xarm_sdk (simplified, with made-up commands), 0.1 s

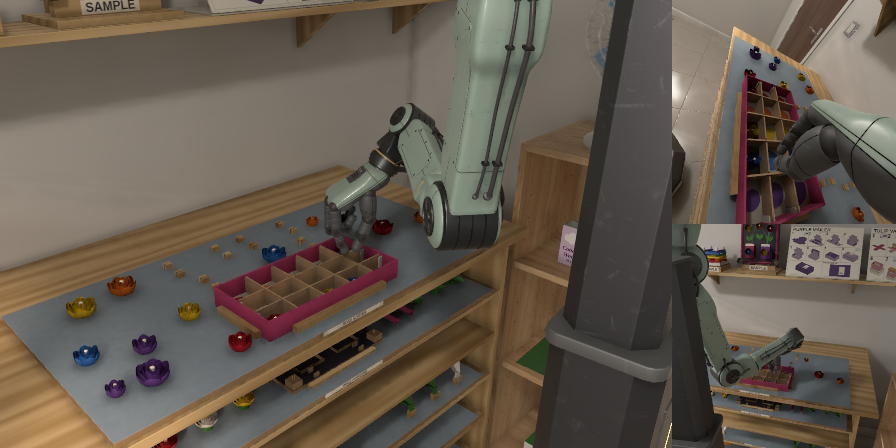R 455 -191 951, 0 0 -100, 62 78 0, 0, tips 20 44 148, 22 68 151, 8 52 90, -13 49 79. Base. Camera -256 697 1506, 59 -70 -41, -77 -64 0
arm.set_servo_cartesian([454.8, -191.4, 950.8, 179.9, 0.1, 141.6])
arm.set_gripper_position(0)
arm.move_thumb(19.6, 44.5, 148.4)
arm.move_index(22.0, 68.2, 150.6)
arm.move_middle(7.8, 52.2, 89.7)
arm.move_ring(-13.4, 48.6, 79.4)
base.move(0.0, 0.0, 0.0)

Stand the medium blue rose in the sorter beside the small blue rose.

arm.set_servo_cartesian([457.1, -186.3, 950.6, 179.9, 0.1, 141.6])
arm.move_thumb(19.6, 43.3, 148.5)
arm.move_index(22.2, 68.2, 150.4)
arm.move_middle(7.8, 52.2, 89.9)
arm.move_ring(-13.4, 48.6, 79.5)
base.move(0.2, 0.0, 0.0)
